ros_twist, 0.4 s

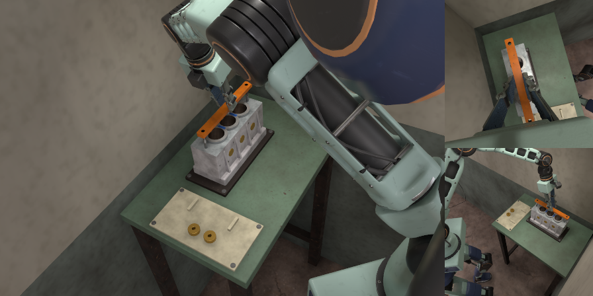R 605 180 999, 24 -26 -94, -73 -68 0, 22. Base. Camera -188 311 1643, 70 -9 -71, -23 -97 -10

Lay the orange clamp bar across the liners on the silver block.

twist: {linear: {x: 0.001, y: 0.001, z: -0.015}, angular: {x: 0.00, y: 0.00, z: 0.00}}
gripper: {position: 0.008}
cmd_vel: {linear: {x: 0.000, y: 0.000}, angular: {z: 0.000}}
